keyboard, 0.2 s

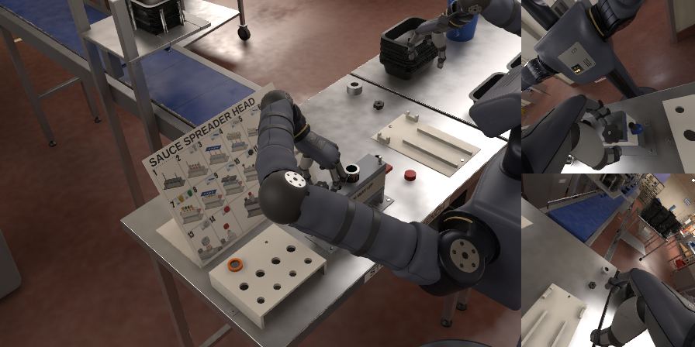R 381 825 1375, -1 100 -1, -67 0 74, 71, tips 15 4 125, 24 90 125, 6 90 126, -10 40 66, -21 39 60. L 61 907 982, -1 100 0, -92 0 39, 41, tips 15 -19 124, 24 -74 125, 6 -75 126, -10 -40 63, -21 -39 58. Base. Camera 1070, -6 66 75, 100 9 0

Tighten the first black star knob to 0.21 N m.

R> x1 L> q25 ring 0 0 1 little 0 0 1
